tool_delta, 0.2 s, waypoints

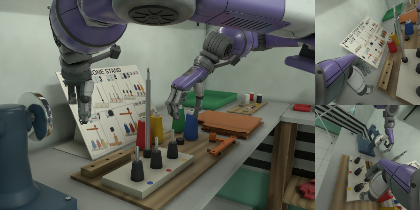R 85 199 793, -2 100 2, -90 -1 -43, 49, tips 15 15 124, 24 78 125, 6 79 125, -10 40 66. L -178 178 684, 0 100 0, 26 0 -96, 35, tips 15 -22 124, 24 -72 125, 6 -72 125, -10 -40 66. Base. Camera 360, 0 21 98, 100 -1 0

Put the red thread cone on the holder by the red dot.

R469484502501501505501t500500500i500500500m500500500r500500499 L500500501t500500500i500500500m500500500r500500501 B500500500
